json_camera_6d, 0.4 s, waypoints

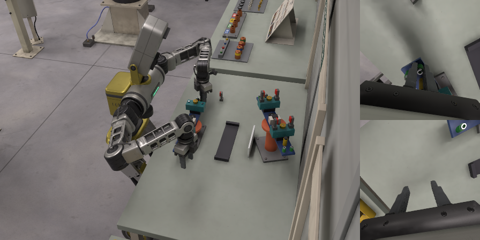R 30 173 1632, 5 76 64, 51 -57 64, 50. L 124 -110 2074, 5 76 65, 46 56 -69, 14. Base. Camera 2206, -5 -76 -64
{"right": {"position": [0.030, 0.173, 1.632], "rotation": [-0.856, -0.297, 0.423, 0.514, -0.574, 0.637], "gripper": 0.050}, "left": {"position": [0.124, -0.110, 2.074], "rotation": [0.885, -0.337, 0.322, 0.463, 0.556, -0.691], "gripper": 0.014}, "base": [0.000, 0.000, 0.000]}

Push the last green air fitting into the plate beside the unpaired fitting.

{"right": {"position": [0.030, 0.173, 1.632], "rotation": [-0.856, -0.298, 0.423, 0.515, -0.573, 0.638], "gripper": 0.050}, "left": {"position": [0.126, -0.103, 2.081], "rotation": [0.886, -0.329, 0.328, 0.462, 0.556, -0.691], "gripper": 0.000}, "base": [0.000, 0.000, 0.000]}
